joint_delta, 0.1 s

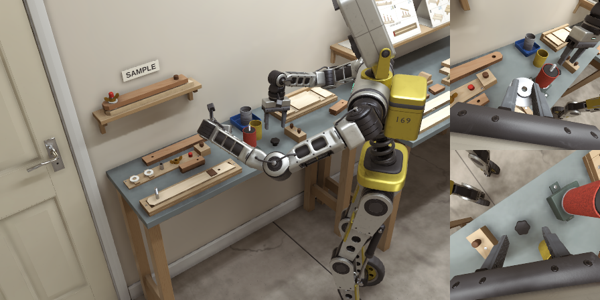R joints 47 32 -49 104 -117 101 -71, 429 -125 943, 0 17 -99, 81 57 10, 64. L joints 58 26 -42 62 -80 77 -66, 579 91 1029, 7 -82 -57, -100 -9 0, 25. Torso joints 479. Base. Camera -15 1486 2030, 32 -75 -59, -94 -35 -6

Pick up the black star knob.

R535497429482490495454500 L500500500500500500500476 B500500500
